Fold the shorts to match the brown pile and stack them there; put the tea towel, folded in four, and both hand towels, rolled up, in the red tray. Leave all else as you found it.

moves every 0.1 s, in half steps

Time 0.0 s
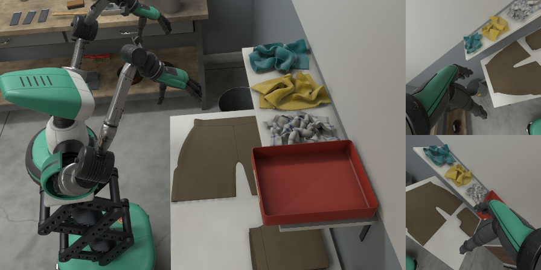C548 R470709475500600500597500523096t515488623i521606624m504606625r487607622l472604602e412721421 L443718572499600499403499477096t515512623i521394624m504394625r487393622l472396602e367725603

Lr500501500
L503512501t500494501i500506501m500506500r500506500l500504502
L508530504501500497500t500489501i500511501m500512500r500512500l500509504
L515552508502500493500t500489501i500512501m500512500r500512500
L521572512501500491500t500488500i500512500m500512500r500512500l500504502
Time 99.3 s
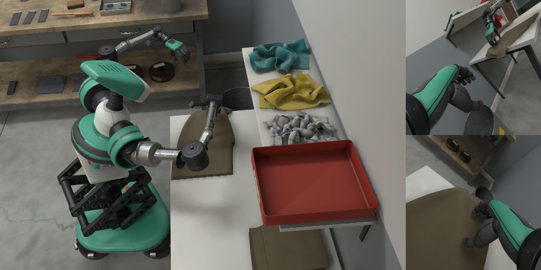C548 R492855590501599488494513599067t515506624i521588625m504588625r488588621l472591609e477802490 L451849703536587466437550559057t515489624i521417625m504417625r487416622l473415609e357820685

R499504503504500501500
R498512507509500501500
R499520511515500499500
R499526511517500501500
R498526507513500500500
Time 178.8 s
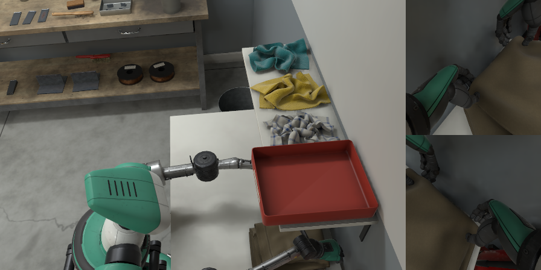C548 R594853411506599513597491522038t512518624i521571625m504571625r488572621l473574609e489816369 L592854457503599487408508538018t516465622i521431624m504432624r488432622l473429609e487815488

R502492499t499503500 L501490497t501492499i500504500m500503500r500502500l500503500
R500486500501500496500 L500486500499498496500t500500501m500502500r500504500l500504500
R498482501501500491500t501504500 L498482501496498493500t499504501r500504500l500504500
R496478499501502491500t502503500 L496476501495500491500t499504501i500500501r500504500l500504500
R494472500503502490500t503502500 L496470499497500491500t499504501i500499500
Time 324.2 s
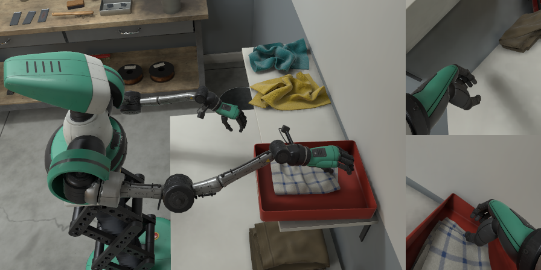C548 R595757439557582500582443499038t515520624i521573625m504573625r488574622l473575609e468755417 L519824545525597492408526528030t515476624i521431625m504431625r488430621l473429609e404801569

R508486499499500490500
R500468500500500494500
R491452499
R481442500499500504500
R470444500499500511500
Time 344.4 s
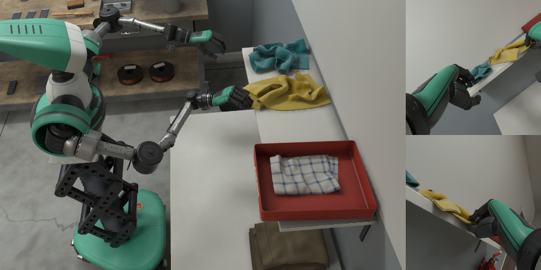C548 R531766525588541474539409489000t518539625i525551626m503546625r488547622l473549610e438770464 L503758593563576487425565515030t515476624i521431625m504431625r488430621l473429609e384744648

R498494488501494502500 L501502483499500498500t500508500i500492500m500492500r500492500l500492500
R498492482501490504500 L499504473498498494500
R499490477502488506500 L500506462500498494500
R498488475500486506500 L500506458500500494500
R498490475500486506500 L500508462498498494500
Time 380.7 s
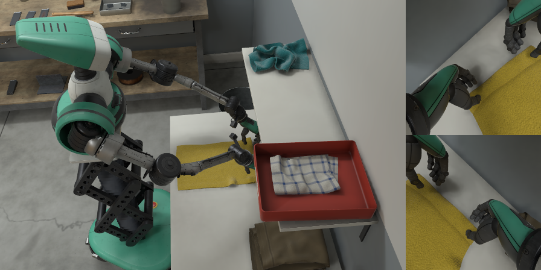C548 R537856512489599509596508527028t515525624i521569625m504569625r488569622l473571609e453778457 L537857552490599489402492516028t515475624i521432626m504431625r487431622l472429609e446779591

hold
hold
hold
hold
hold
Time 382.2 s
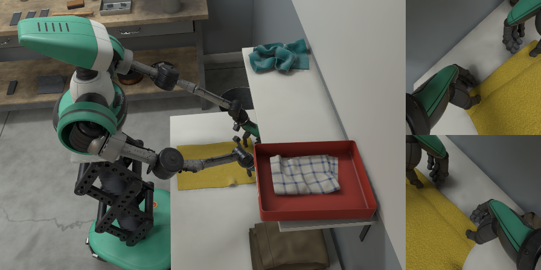C548 R539862512485599508595512528028t515525624i521569625m504569625r488569622l473571609e454779464 L539863552487599490402489516028t515475624i521432626m504431625r487431622l472429609e447778582

R500502500
hold
L500500500501500502500
hold
hold
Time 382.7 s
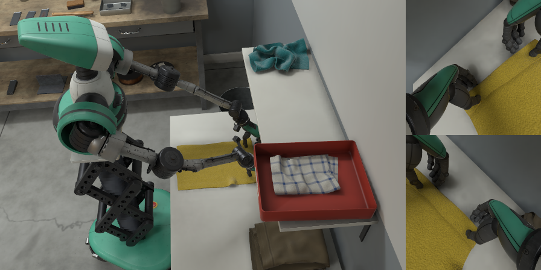C548 R539862512485599508595512528028t515525624i521569625m504569625r488569622l473571609e454779465 L539863552486599490402488516028t515475624i521432626m504431625r487431622l472429609e447778580

hold
R500502500 L499500503499500498500t500500501
L499502503
R500504500501500497500 L500504500499500498500
R499504498 L499504498499500498500
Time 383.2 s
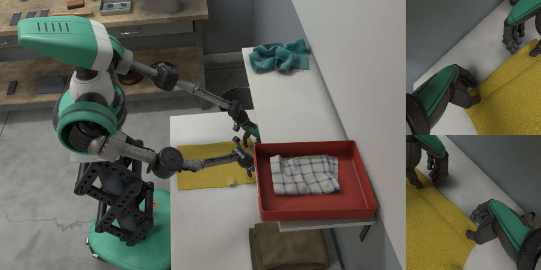C548 R539863512487599509595511528028t515525624i521569625m504569625r488569622l473571609e454779465 L539863553487599490402489516028t515475625i521432626m504432625r487431622l472429609e447778581

L499504498499500498500
hold
Lt500499499
hold
Rt500502500i500498500m500497500r500497500l500497500 L498504501t500494499i500503500m500502500r500503500l500503500
R497502499t500504500i500495500m500495500r500495500l500495500 L496502501i500506500m500505500r500505500l500505500
R496500499501500497500t500504500l500495500 L494500502499500498500t500495500i500505500r500505500
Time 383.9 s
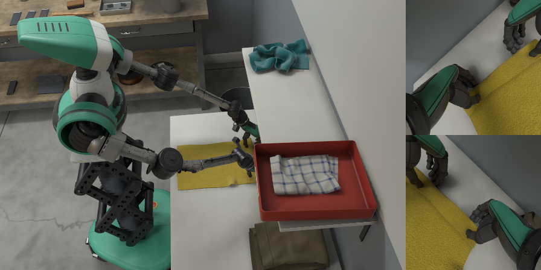C548 R539863512487599509595511528025t515527624i521567625m504566625r488566622l473569610e454779464 L539863553488599489402490516023t515472624i521434626m504434625r487434622l472432609e447779583

R493498498504502486500t500502500i500498500m500499500r500497500l500496500 L493496504499498485500t500497499i500503499m500501500r500506500l500506500
R490498497506504475500t500507498i500497499m500498499r500495500l500495500 L491494503497496473500t501489497i500506498m500502499r500506500l500506500
R489496498509504470500t501515496i500493498m500496499 L489496504494496468500t502482494i500509497m500504498
R489496499509502471500t501519494i500490497m500495498 L490496501492496471500
R494498500506502481500m500496499l500498500 L496496499495498480500t501491497
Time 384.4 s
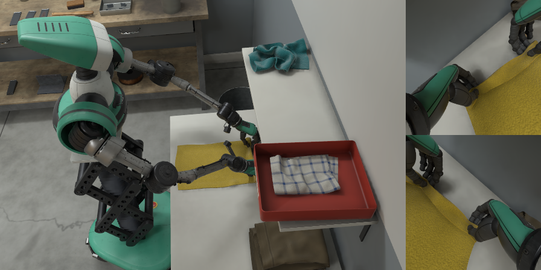C548 R537862511507599514596490525005t516540621i521559624m504561624r488560622l473562610e448783451 L537862553509599487401510513004t516459621i521442624m504439624r487441622l472439609e439785598

Rt500507498r500498500l500498500 Lt500496499i499503499m500501500l500501500
Rt500503499i500497499l500498500 L500500500t500498500i499502500r500501500
Rt500500501i500498500m500499500r500498500l500498500 Lt500500501m500500501l500501500
Rt499498501i500499500r500498500 Lt500502501i500501500r500502500l500501500
R500498500t499496502i500500501m500500501 Lt500503501l500502500
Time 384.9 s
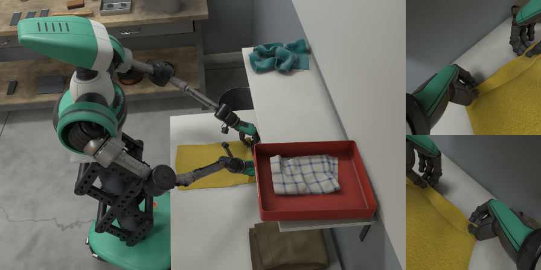C548 R537862511510598515596486524004t516540622i521559624m504559624r488557622l473559610e447785450 L537862553512598486402514513005t516460622i521442624m504439625r487443622l472440609e438786599

Ri500499500m500500501r500498500l500498500 Lr500502500
Rt499496501 Lt499503501i500500501
Ri500499500m500499500r500498500 Lt499503501
Rl500499500 Lt499504501i500499500
Rt500497501i500501501 Li500499500l500501500
Lt500502501r500501500
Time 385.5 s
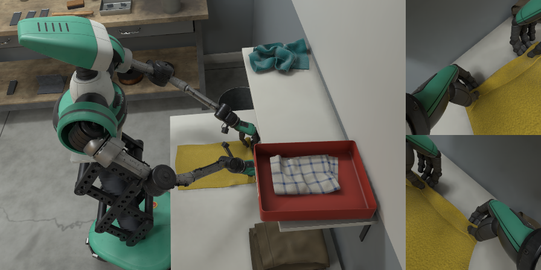C548 R538862511510598515596486524008t515536623i521560625m504559625r488554622l473557610e447785450 L537862553512598486402514513010t515465623i521441625m504439625r487444622l472443609e438786599

hold
Rl500499500
R500500500499500498500t500501500i500498499 Lt500499500i500501500
R498500501498500494500t500505499i500496499m500498500 L499500498502498493500t500495499i500503499m500502500
R496500501498500488500t501510497i500494498m500497499 L497498499504498486500t501490497i500506498m500503499
R496498501497500478500t501511496i500494498m500497499 L496498499506498479500t501488496i500507498m500504499
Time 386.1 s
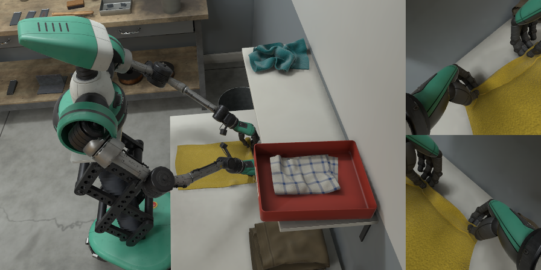C548 R537861511516598514595481524003t516539623i521557625m504557625r488554622l473556610e445786449 L537862553519598488403520513003t516461623i521443624m504441624r487445622l472443609e436788600

R494496502497502472500t501510497i500494498m500497499r500499500l500499500e468532492 L494496500506498475500l500501500
R492496501496502470500 L491496499507498470500r500501500
R490496501496500470500 L492496501507498470500t501492497
R490498501497500472500m500497499r500499500 L492498501506500473500i500506498e458536489
R491498499497500473500t500509497i499493498l500499500 L490498501506500473500e459534486
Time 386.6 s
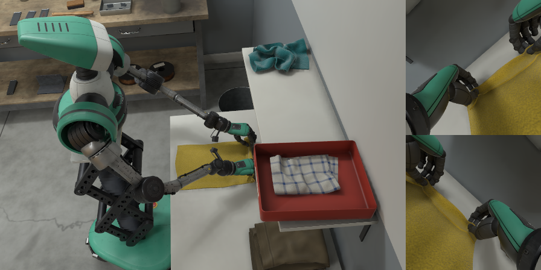C548 R536860511541590511587457524001t516541623i521558625m504557625r488553622l473555610e435796449 L536861553543590494411543514002t516460622i521443625m504442624r487446622l472444609e426798599

R489498499498500475500r500499500 L490500501504500475500m501502499
R490500501497498478500m500497499 L489500499504500480500i499506498
R489500499497498480500m500496499r500499500 L489500499504500480500
R489500499500500481500 L487502500502500480500
R487502500502500482500t500509497l500499500 L486504503501500483500
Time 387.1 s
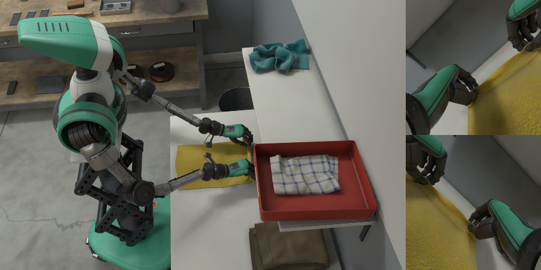C548 R534860511558581510577442525001t516541623i521558625m503556625r488552622l473554610e425803452 L533860553559581496421559516002t516459622i521443625m505442624r487446622l472444609e416805593

R487502500503498484500i500492498r500499500 L488502502499500485500
R491502499i500491497 L491502499
Rt500510496
Ri499491497m501496498l500499500
hold
hold
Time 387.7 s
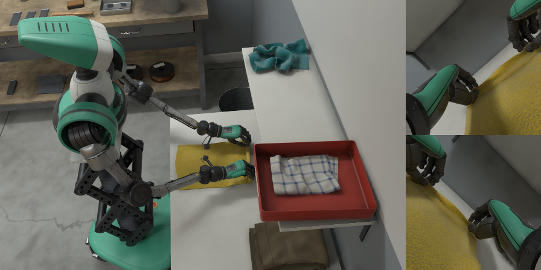C548 R533860511562578512574437525001t516541623i521558626m504556625r488551622l473553610e422805453 L532861553563578496424563515002t516459622i521443625m505442624r487446622l472444609e412807591

R494500500 L494498502
R487500498 L488500502
R484500497 L485502501
R486500496 L485500501
R491502499 L490500501
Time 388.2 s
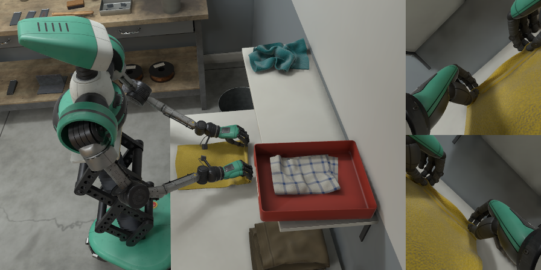C548 R530860511562578512574437525001t516541623i521558626m504556625r488551622l473552610e420806451 L529861553563578496424563516002t516459622i521443625m505442624r487446622l472444609e410808593

hold
hold
hold
R508498499 L509498501
R515498499 L515498501
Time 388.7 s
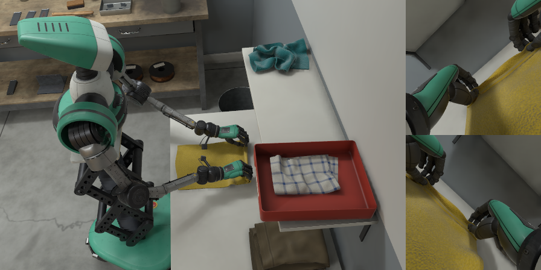C548 R530860511562578512574437525001t516541623i521558626m504556625r488551622l473552610e420806452 L530861553563578496424563516002t516459622i521443625m505442624r487446622l472444609e410808593

R519498500501500502500 L519498500
R519498500499500503500 L517498501501500502500
L511498501
L503500501501500502500
hold
